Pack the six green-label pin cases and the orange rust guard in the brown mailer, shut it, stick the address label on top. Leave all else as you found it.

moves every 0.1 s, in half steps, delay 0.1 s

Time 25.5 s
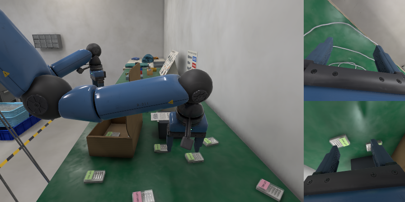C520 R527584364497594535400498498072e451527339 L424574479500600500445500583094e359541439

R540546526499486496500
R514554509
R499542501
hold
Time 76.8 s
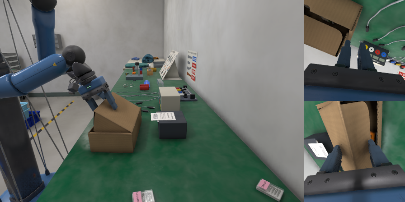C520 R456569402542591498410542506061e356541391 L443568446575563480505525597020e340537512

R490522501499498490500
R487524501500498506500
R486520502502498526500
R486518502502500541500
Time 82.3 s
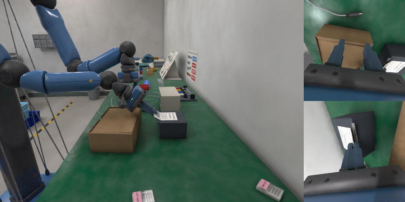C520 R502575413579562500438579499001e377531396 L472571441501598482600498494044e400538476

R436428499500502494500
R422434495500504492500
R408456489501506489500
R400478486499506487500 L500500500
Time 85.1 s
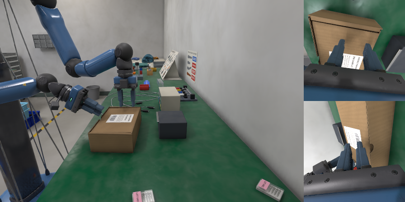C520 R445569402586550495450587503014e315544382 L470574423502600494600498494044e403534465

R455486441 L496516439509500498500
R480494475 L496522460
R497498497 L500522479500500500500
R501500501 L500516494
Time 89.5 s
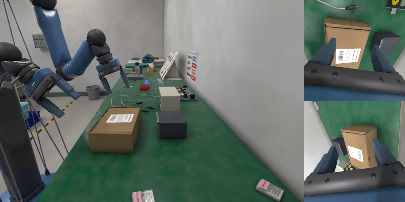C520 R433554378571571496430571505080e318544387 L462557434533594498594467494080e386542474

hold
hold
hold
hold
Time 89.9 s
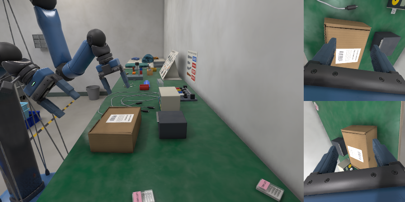C520 R433554378571571496430571505080e318544387 L462557434533594498594467494080e386542474

done
